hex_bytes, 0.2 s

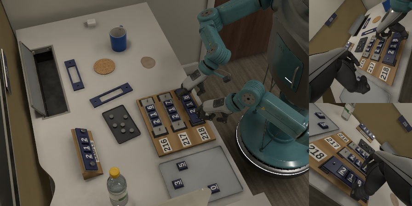R 148 1153 931, 0 100 0, -94 0 -33, 36, tips 16 12 112, 16 82 112, 6 44 73. L 204 1069 756, 0 100 0, 98 0 -18, 22, tips 16 -21 107, 16 -73 108, 7 -44 74. Base. Camera 1228, 0 79 62, 100 0 0

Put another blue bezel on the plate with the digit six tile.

7FE7FF7ED800800800A0E800800800800800800800800800800800800800800800C46800800800800800800800800800800800800
